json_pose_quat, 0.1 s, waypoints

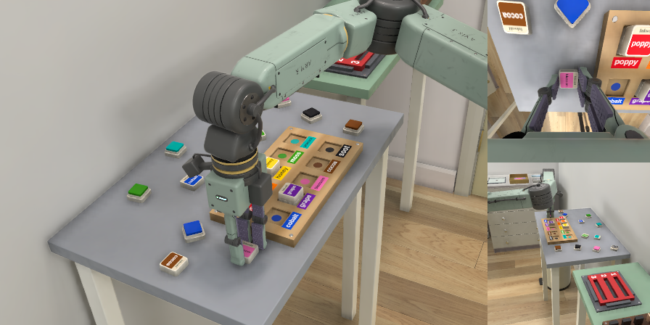R 683 43 21, 0 0 -100, -36 -93 0, 32. Camera 540 672 624, 17 -80 -57, -99 -15 -8
{"arm": {"position": [0.683, 0.043, 0.021], "rotation": [0.001, -0.983, 0.181, 0.002], "gripper": 0.032}}

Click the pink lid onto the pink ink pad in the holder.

{"arm": {"position": [0.683, 0.043, 0.036], "gripper": 0.023}}
